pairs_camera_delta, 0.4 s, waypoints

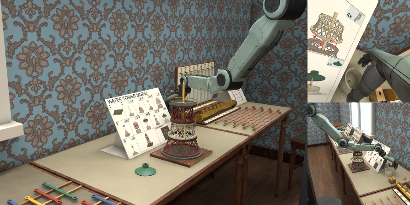R 108 84 1912, -1 98 22, -49 -19 85, 105, tips 20 -6 149, 31 118 150, 8 119 150, -13 48 80. Base. Camera 1348, 1 -98 -22

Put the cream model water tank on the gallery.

position x=+1 y=+32 z=+7 rotation rx=+0.4 ry=+0.1 rz=-0.3 grip=+1 thumb thumb_x=+0 thumb_y=+0 thumb_z=+0 index index_x=+0 index_y=+0 index_z=+0 middle middle_x=+0 middle_y=+0 middle_z=+0 ring ring_x=+0 ring_y=-1 ring_z=-1
